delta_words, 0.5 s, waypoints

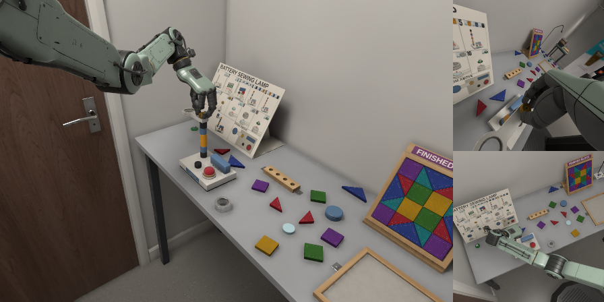R -73 480 992, 0 100 -1, 81 0 -59, 17, tips 18 35 149, 31 71 150, 8 72 149, -14 52 67. Base. Camera 704, 1 54 84, 100 -2 0

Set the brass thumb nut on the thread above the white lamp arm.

R left 1 down 2 away 2 ccw 3 tipright 1 close 1t500500500i499501500m500501500r500500500 B500500500
